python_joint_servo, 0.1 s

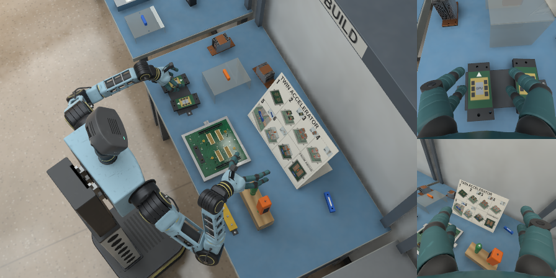R joints 17 47 42 144 -112 99 -86, 415 -352 1291, 92 11 -37, 20 -96 21, 112, tips 19 -66 131, 19 66 131, -19 66 131, -19 -66 131. L joints 8 41 -10 108 -138 63 -90, 556 286 928, 63 -20 -75, -33 -94 -2, 73, tips 19 45 131, 19 -44 131, -19 -44 131, -19 44 131. Torso joints 755. Base. Camera -85 -733 2907, 26 32 -91, 77 -64 -1
right.servo_j([0.299, 0.813, 0.742, 2.511, -1.962, 1.723, -1.504])
right.gripper.move(0.112)
right.move_thumb(0.019, -0.066, 0.131)
right.move_index(0.019, 0.066, 0.131)
right.move_middle(-0.019, 0.066, 0.131)
right.move_ring(-0.019, -0.066, 0.131)
left.servo_j([0.138, 0.714, -0.174, 1.876, -2.410, 1.098, -1.571])
left.gripper.move(0.073)
left.move_thumb(0.019, 0.045, 0.131)
left.move_index(0.019, -0.044, 0.131)
left.move_middle(-0.019, -0.044, 0.131)
left.move_ring(-0.019, 0.044, 0.131)
torso.move(0.755)
base.move(0.000, 0.000, 0.000)

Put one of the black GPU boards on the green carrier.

right.servo_j([0.300, 0.814, 0.743, 2.510, -1.961, 1.724, -1.504])
left.servo_j([0.162, 0.695, -0.170, 1.810, -2.431, 1.099, -1.545])
left.move_index(0.019, -0.045, 0.131)
left.move_middle(-0.019, -0.045, 0.131)
left.move_ring(-0.019, 0.045, 0.131)
